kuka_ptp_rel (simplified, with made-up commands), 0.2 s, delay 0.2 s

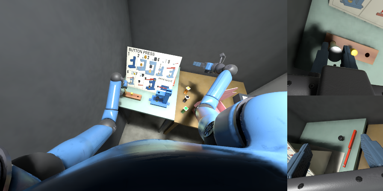R joints 48 34 78 53 -80 148, 632 -562 305, 84 24 -49, 4 -92 -38, 94. L joints -14 24 83 1 -87 -2, 634 73 143, 33 -9 -94, -27 -96 0, 27. Torso joints 803. Base. Camera 98 -12 859, 50 -9 -86, -17 -99 0

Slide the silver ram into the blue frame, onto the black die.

L: PTP_REL {A1 -3.67, A2 0.49, A3 3.11, A4 0.03, A5 -3.62, A6 0.01}
L: GRIP(0.0)
